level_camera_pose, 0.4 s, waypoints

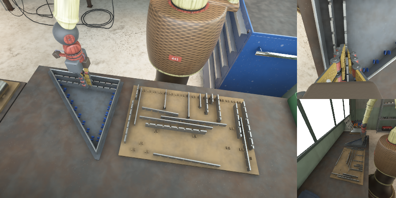R -264 668 531, 0 100 0, -16 0 -99, 5. Camera 714, 3 83 56, 100 -4 0
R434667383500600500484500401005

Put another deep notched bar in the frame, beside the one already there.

R434668383500600500484500401020
